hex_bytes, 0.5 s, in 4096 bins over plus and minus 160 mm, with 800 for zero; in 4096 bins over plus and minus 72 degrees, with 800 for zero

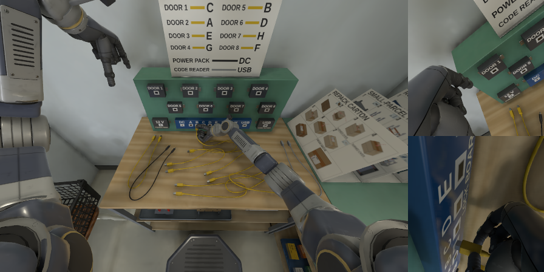R -48 568 571, -88 3 48, 4 100 2, 2, tips 17 34 107, 19 57 109, 7 45 62, -10 43 55, -22 42 51. L -251 176 414, 0 100 0, -1 0 -100, 72, tips 15 12 123, 15 -106 124, 6 -44 74, -10 -41 67, -21 -39 60. Base. Head 0 48. Camera 645, 0 74 67, 100 0 0

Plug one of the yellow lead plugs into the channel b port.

8437E4816800800800FF8800800800800800800800800800800800800800800800800800800800800800402800800800800800800800800800800800800800800800800800800800800
